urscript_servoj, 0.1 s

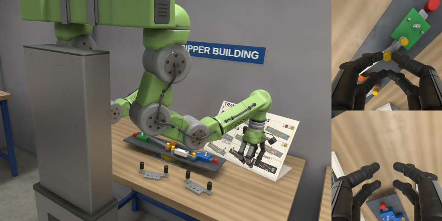R joints 30 -17 68 61 122 146 -68, 429 -399 1009, 0 0 -100, -94 34 0, 23, tips 19 -19 147, 18 19 147, -18 19 147, -18 -19 146. L joints -9 -2 45 69 123 144 -10, 508 130 977, 0 1 -100, 79 62 1, 11, tips 19 14 146, 18 -13 146, -18 -5 146, -18 6 146. Torso joints 836. Base. Camera -572 -625 1534, 80 51 -32, 55 -83 4
servoj([0.5267, -0.2965, 1.1845, 1.0600, 2.1292, 2.5418, -1.1902]) # right
rq_move(209) # right
set_thumb([0.019, -0.019, 0.147]) # right
set_index([0.018, 0.019, 0.147]) # right
set_middle([-0.018, 0.019, 0.147]) # right
set_ring([-0.018, -0.019, 0.146]) # right
servoj([-0.1608, -0.0414, 0.7790, 1.2016, 2.1381, 2.5141, -0.1705]) # left
rq_move(232) # left
set_thumb([0.019, 0.014, 0.146]) # left
set_index([0.018, -0.013, 0.146]) # left
set_middle([-0.018, -0.005, 0.146]) # left
set_ring([-0.018, 0.006, 0.146]) # left
set_torso([0.836])
set_base([0.000, 0.000, 0.0000])

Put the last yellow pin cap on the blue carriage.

servoj([0.5275, -0.2963, 1.1845, 1.0596, 2.1301, 2.5421, -1.1909]) # right
rq_move(208) # right
servoj([-0.2792, 0.0509, 0.6956, 1.1891, 2.1532, 2.5044, 0.0454]) # left
rq_move(255) # left
set_thumb([0.019, 0.008, 0.144]) # left
set_index([0.018, -0.004, 0.143]) # left
set_middle([-0.018, 0.004, 0.142]) # left
set_ring([-0.018, -0.002, 0.142]) # left
